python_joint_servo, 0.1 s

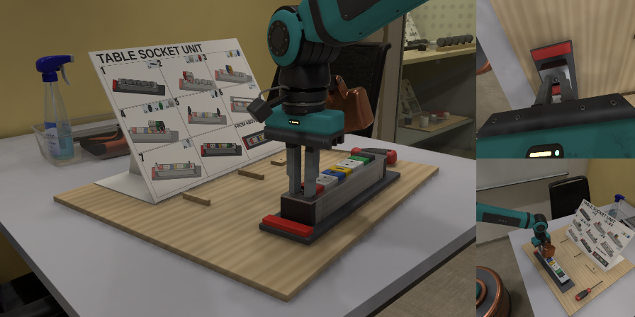R joints -10 2 112 0 66 70, 641 101 79, 0 0 -100, 87 50 0, 16. Camera 61 414 335, 90 -32 -30, -35 -94 -3
arm.servo_j([-0.173, 0.035, 1.948, -0.003, 1.156, 1.221])
arm.gripper.move(0.016)

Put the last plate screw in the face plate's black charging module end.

arm.servo_j([-0.172, 0.032, 1.931, -0.003, 1.177, 1.219])
